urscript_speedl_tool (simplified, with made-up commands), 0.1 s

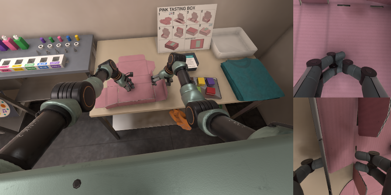R 80 715 506, -30 95 5, -94 -29 -15, 52, tips 0 -39 131, 12 31 130, -12 31 131. L -101 733 488, 43 90 7, 12 2 -99, 0, tips 0 -4 140, 12 -2 144, -12 5 137. Base. Camera 748, 0 87 49, 100 0 0

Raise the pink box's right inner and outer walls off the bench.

right: speedl(in_tool([-0.007, 0.097, -0.030, -0.09, -0.01, 0.00]), a=5)
right: rq_move(179)
right: set_thumb([0.000, 0.015, -0.004])
right: set_index([0.000, 0.000, 0.000])
right: set_middle([0.000, 0.000, 0.000])
left: speedl(in_tool([-0.007, 0.004, -0.005, 0.00, -0.03, 0.01]), a=5)
left: rq_move(254)
left: set_thumb([0.000, 0.000, 0.000])
left: set_index([0.000, 0.000, 0.000])
left: set_middle([0.000, 0.000, 0.000])
set_base([0.000, 0.000, 0.00])
